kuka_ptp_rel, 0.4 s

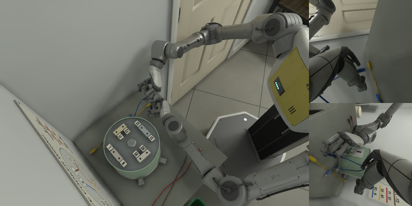R joints 20 43 -14 116 76 -55 -92, 657 -216 892, 81 23 -54, -28 96 0, 22, tips 15 24 122, 17 77 124, 7 47 80, -11 44 71. L joints 54 18 -84 75 -20 2 10, 622 -206 769, 72 -48 -50, 53 85 -6, 23, tips 15 -23 122, 17 -78 124, 7 -47 80, -11 -43 71. Torso joints 681. Base. Camera 682 291 1820, -7 -44 -90, -98 21 -2

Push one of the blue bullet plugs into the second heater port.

R: GRIP(22.4)
L: PTP_REL {A1 -0.01, A2 -0.08, A3 0.01, A4 -0.08, A5 0.01, A6 0.01, A7 -0.02}
L: GRIP(15.8)
L: SET_thumb({thumb_x 1.2, thumb_y -4.9, thumb_z 0.0})
L: SET_index({index_x 1.0, index_y 5.2, index_z 0.0})
